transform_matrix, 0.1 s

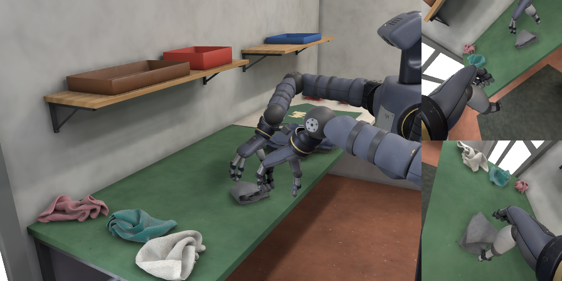R 533 -54 83, 0 0 -100, 88 47 0, 96, tips 15 -12 123, 21 104 125, 4 106 125, -13 107 122, -28 102 104. L 459 288 193, 0 0 -100, -82 58 0, 52, tips 15 -13 124, 21 -80 125, 4 -80 125, -13 -81 122, -27 -83 109. Base. Camera 548 1229 647, 9 -94 -32, -100 -7 -5
right matrix: -0.472 0.881 0.001 0.533 0.881 0.472 -0.001 -0.054 -0.001 0.000 -1.000 0.083; gripper: 0.096; thumb: 0.015 -0.012 0.123; index: 0.021 0.104 0.125; middle: 0.004 0.106 0.125; ring: -0.013 0.107 0.122; little: -0.028 0.102 0.104
left matrix: -0.578 -0.816 0.002 0.459 -0.816 0.578 -0.002 0.288 0.000 -0.002 -1.000 0.193; gripper: 0.052; thumb: 0.015 -0.013 0.124; index: 0.021 -0.080 0.125; middle: 0.004 -0.080 0.125; ring: -0.013 -0.081 0.122; little: -0.027 -0.083 0.109
base: 0.000 0.000 0.000

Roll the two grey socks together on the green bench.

right matrix: -0.472 0.881 0.001 0.537 0.881 0.472 -0.001 -0.053 -0.001 0.000 -1.000 0.080; index: 0.021 0.106 0.124; little: -0.028 0.104 0.103
left thumb: 0.015 -0.014 0.124; middle: 0.004 -0.079 0.125
